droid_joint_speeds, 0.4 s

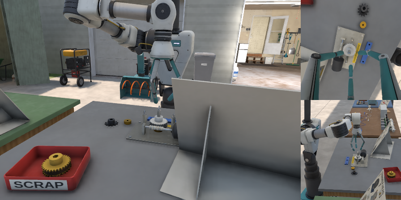R joints 117 19 -92 122 107 -84 -72, 443 72 135, 0 0 -100, -99 10 0, 55, tips 0 -34 199, 29 17 199, -30 17 199. Torso joints 246. Base. Camera 1068 274 340, -89 -34 -31, -37 93 3

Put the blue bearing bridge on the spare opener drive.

[0.17, -0.01, -0.11, 0.17, 0.10, 0.18, 1.33, 0.68, 0.000, 0.000, 0.000, 0.000, 0.000, 0.000, 0.000, 0.000, 0.000, 0.001, 0.000, 0.000, 0.000]
